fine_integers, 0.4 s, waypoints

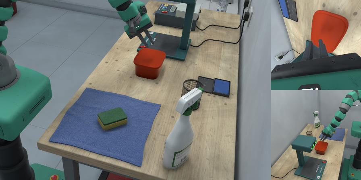R 459 -470 150, 23 -51 -83, -34 76 -56, 18. Camera -662 -714 747, 77 20 -60, 29 -95 6
45915,-47026,15011,-6086,28231,-8618,1827

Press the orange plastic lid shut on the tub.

40953,-42003,20796,-6172,28309,-8572,7959
